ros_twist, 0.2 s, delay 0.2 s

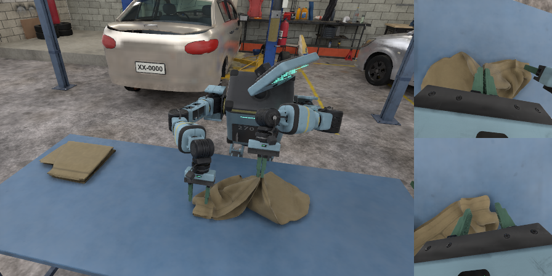R 707 -191 885, 26 0 -97, 0 -100 0, 53. L 653 29 1008, 45 0 -89, 0 -100 0, 3. Base. Camera 1405 -28 1588, -84 -16 -51, -20 98 2

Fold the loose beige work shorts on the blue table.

right_twist: {linear: {x: 0.023, y: -0.005, z: -0.059}, angular: {x: 0.00, y: 0.00, z: 0.00}}
right_gripper: {position: 0.056}
left_twist: {linear: {x: 0.000, y: 0.000, z: 0.000}, angular: {x: 0.00, y: 0.00, z: 0.00}}
left_gripper: {position: 0.000}
cmd_vel: {linear: {x: 0.000, y: 0.000}, angular: {z: 0.00}}
